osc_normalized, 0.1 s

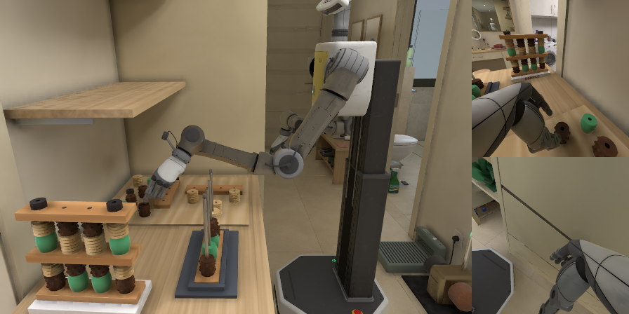R 223 -246 842, -38 0 -93, 93 2 -38, 104, tips 9 -10 133, 25 112 135, 7 113 135, -11 113 131. L 744 426 963, 53 -10 -84, -14 -99 3, 24, tips 14 -23 134, 16 -79 136, 7 -47 80, -11 -43 71. Base. Camera 446 1361 1400, 2 -95 -31, -100 -2 -1

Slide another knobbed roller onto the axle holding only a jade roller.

[0.000, 0.000, 0.000, 0.000, 0.000, 0.000, -1.00, 0.000, 0.000, 0.000, 0.000, 0.000, 0.000, 0.000, 0.000, 0.000, 0.000, 0.000, 0.000, 0.012, -0.002, -0.019, 0.000, 0.000, 0.000, 0.52, 0.000, 0.009, 0.000, 0.000, -0.010, 0.000, 0.000, 0.000, 0.000, 0.000, 0.000, 0.000, 0.000, 0.000, 0.000]
